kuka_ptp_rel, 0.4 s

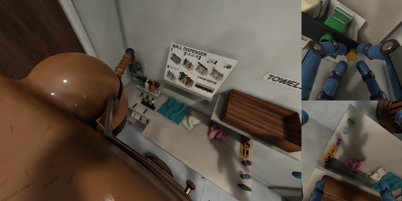R joints 83 74 -70 127 88 -115 -49, 487 -453 468, 0 0 -100, 0 100 0, 195, tips 0 -110 179, 109 0 179, 0 109 179, -109 0 179. L joints 74 54 -53 64 44 -89 -29, 625 815 199, 18 3 -98, -98 4 -18, 34, tips 0 27 179, 27 0 179, 0 -27 178, -27 0 179. Torso joints 510. Base. Head 45 53. Camera 88 53 946, 42 42 -80, 71 -70 0

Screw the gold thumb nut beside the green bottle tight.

L: PTP_REL {A1 -2.97, A2 -2.50, A3 7.42, A4 -0.01, A5 -6.04, A6 -2.42, A7 41.18}
L: GRIP(34.3)
